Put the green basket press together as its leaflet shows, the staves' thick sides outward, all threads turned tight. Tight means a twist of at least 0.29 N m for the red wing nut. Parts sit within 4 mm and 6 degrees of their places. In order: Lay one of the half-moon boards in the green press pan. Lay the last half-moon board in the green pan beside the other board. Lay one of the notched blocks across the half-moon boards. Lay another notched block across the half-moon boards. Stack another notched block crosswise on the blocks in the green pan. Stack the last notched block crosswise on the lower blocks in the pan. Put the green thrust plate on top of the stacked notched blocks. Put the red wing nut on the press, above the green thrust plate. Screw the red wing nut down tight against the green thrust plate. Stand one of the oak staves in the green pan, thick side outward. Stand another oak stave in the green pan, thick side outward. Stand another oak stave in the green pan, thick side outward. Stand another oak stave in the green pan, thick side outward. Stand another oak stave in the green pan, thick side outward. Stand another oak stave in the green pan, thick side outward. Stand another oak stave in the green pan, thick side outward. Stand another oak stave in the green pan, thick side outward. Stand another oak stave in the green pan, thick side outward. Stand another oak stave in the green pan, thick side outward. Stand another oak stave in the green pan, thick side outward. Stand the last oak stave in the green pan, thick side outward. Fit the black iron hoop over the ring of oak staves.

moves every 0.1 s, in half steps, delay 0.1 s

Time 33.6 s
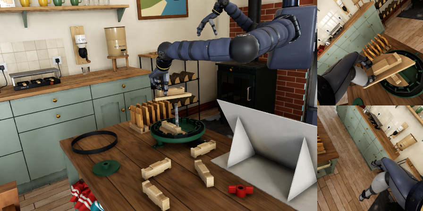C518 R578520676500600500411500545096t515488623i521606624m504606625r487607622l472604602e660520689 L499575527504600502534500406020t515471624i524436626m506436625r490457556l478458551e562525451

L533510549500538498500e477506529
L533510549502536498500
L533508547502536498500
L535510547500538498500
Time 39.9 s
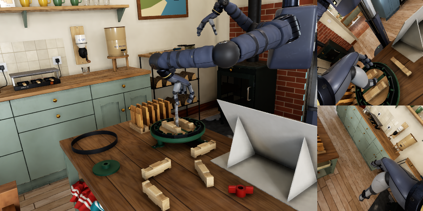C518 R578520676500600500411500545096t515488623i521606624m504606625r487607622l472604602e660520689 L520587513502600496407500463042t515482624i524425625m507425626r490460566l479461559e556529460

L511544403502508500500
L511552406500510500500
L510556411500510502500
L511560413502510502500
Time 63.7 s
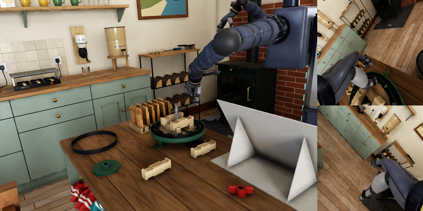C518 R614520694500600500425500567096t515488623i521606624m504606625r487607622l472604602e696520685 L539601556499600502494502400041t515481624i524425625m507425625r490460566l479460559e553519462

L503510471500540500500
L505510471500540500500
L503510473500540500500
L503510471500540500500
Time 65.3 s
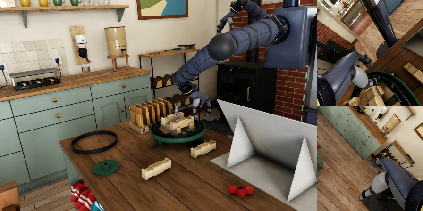C518 R614520694500600500425500567096t515488623i521606624m504606625r487607622l472604602e696520685 L542610531501600501406501467041t515481624i524425625m507425625r490460566l479460559e549524466

L503512471500538500500
L503510473498538500500
L503510473498538500500
L503510471500538500500
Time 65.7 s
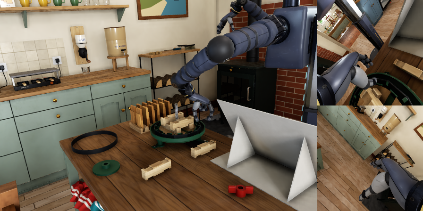C518 R614520694500600500425500567096t515488623i521606624m504606625r487607622l472604602e696520685 L542612525501600501400501494041t515481624i524425625m507425625r490460566l479460559e548525468

L503510471500540500500
L503510471498540500500
L503510471498538502500
L503510471500538502500
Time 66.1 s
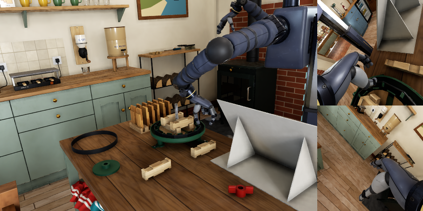C518 R614520694500600500425500567096t515488623i521606624m504606625r487607622l472604602e696520685 L543614519501600500403500524041t515481624i524425625m507425625r490460566l479460559e548526468

L503510471500538500500e496494503
L503512471498538500500e497500505
L503510473498540500500
L505512473500540500500
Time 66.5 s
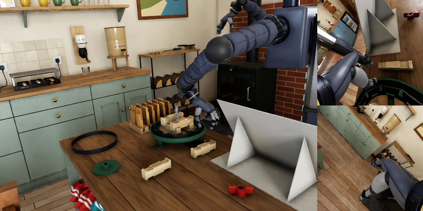C518 R614520694500600500425500567096t515488623i521606624m504606625r487607622l472604602e696520685 L544617512501600500414501551041t515481624i524425625m507425625r490460566l479460559e548526468

L503510473500538500500
L503510471500538500500
L503510471500538500500
L503510473498536500500
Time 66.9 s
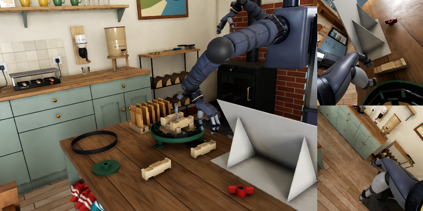C518 R614520694500600500425500567096t515488623i521606624m504606625r487607622l472604602e696520685 L544619506501600500432500573041t515481624i524425625m507425625r490460566l479460559e549526467

L504512475498532502500
L503518483500522502500
L500522490500512500500
L499518496500506500500
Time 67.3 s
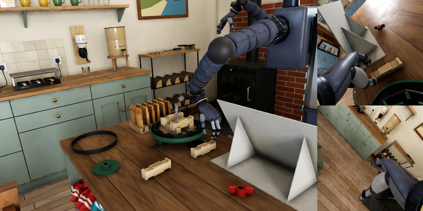C518 R614520694500600500425500567096t515488623i521606624m504606625r487607622l472604602e696520685 L545623503500600500446500584041t515481624i524425625m507425625r490460566l479460559e549527467

hold
L500502500
hold
hold
L502520502
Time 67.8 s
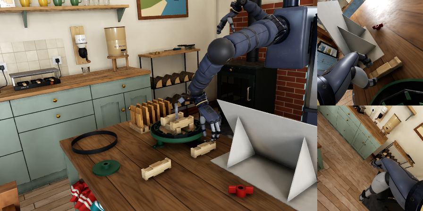C518 R614520694500600500425500567096t515488623i521606624m504606625r487607622l472604602e696520685 L545624502500600500446500584041t515481624i524425625m507425625r490460566l479460559e549527467

L502542502
L500548500
L498540500
L500524500
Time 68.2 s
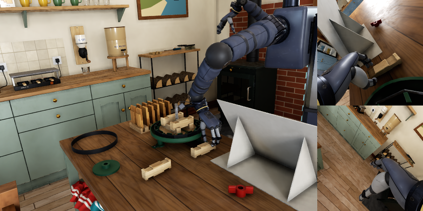C518 R614520694500600500425500567096t515488623i521606624m504606625r487607622l472604602e696520685 L545633502500600500446500584041t515481624i524425625m507425625r490460566l479460559e548532471

hold
hold
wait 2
L500502500t500497501i500503501m500504500
Lt500489501i500511501m500512500
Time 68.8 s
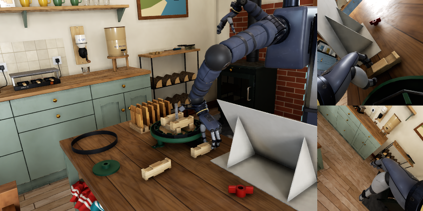C518 R614520694500600500425500567096t515488623i521606624m504606625r487607622l472604602e696520685 L545634503500600500446500584041t515481624i524425625m507425625r490460566l479460559e547533471

Lt500489500i500512500m500512500
Lt500488500i500510500m500511500
Lt500500499i500505499m500501499
L500502500t501490497i499506498m499504497r500500499l500500499
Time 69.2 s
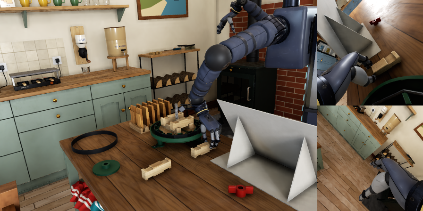C518 R614520694500600500425500567096t515488623i521606624m504606625r487607622l472604602e696520685 L545634503500600500446500584022t515473625i524435626m507436626r490460566l479460559e547533471

L500498500t502479493i498510496m499509495r500500497l500500497
L500478500500498498500t503471490i498513496m499512495
L498458500500496500500i498513496r500500497
L490458500500486500500r500500497l501499498
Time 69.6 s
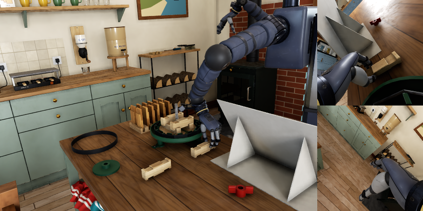C518 R614520694500600500425500567096t515488623i521606624m504606625r487607622l472604602e696520685 L545631502500600500446500584020t515472624i524436626m506436625r490460563l478460557e548530469

L484466501500476500500i498514495l501499498
L478470502500468500500r500500497l501499498
L474470503500464500500
L474472503500462500500t502474490r500499497l500500498
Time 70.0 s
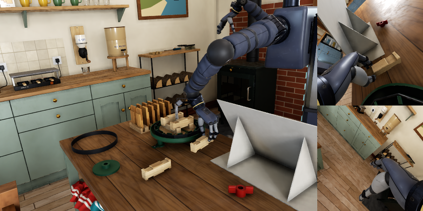C518 R614520694500600500425500567096t515488623i521606624m504606625r487607622l472604602e696520685 L541624503500600500431500572020t515471624i524436626m506436625r490460560l479459554e549527467

L476472502498462500500
L476470500498462500500r500499498l500500498
L474470503500462500500
L474470503500462500500r500499498l500499499
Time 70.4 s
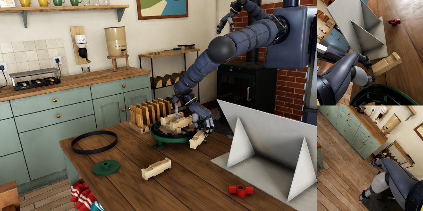C518 R614520694500600500425500567096t515488623i521606624m504606625r487607622l472604602e696520685 L536618503500600499413500550020t515471624i524436626m506436625r490459558l479459552e550524466

L474470503500462502500
L474470501500462502500
L474472501500462500500r500498499l500500499
L474472503500462500500
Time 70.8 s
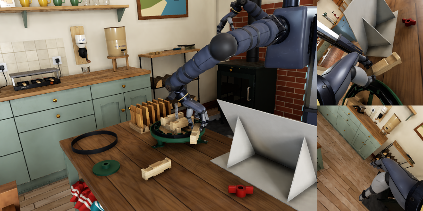C518 R614520694500600500425500567096t515488623i521606624m504606625r487607622l472604602e696520685 L530611503500600500403500523020t515471624i524436626m506436625r490458556l478458551e551522464

L474470503500462500500
L474470503500462500500
L474472503500462500500
L474472503498462500500
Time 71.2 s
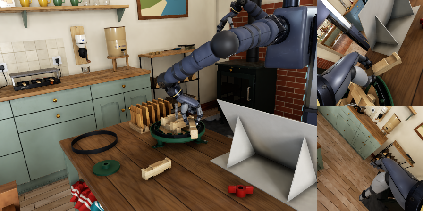C518 R614520694500600500425500567096t515488623i521606624m504606625r487607622l472604602e696520685 L524605504500600499400500494020t515471624i524436626m506436625r490457555l478459551e552520463

L474470501498462500500
L476470500500462500500
L474470503500462500500
L474470503500462500500
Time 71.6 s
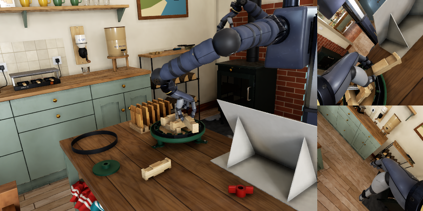C518 R614520694500600500425500567096t515488623i521606624m504606625r487607622l472604602e696520685 L519599504501600499406500466020t515471624i524436626m506436625r490457555l478459551e553518462

L474470503500462500500
L476470500500462500500
L476470500500462500500
L474470503500462500500
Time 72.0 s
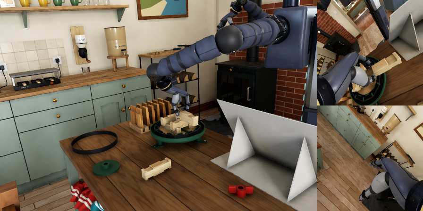C518 R614520694500600500425500567096t515488623i521606624m504606625r487607622l472604602e696520685 L513592505501600499419501441020t515471624i524436626m506436625r490457555l478459551e555516460

L474472503498462500500
L474472503498462500500
L474470503500460500500
L476470500500460500500
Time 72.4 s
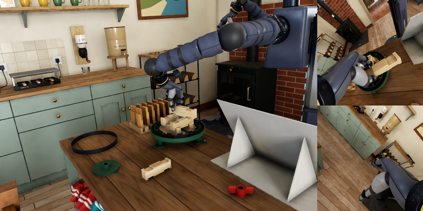C518 R614520694500600500425500567096t515488623i521606624m504606625r487607622l472604602e696520685 L508586505502600499439500421020t515471624i524436626m506436625r490457555l478459551e556514458

L476470500500462502500
L474470503500462502500t504474491i497515495e512496488
L474470503500462500500
L474474503500462500500
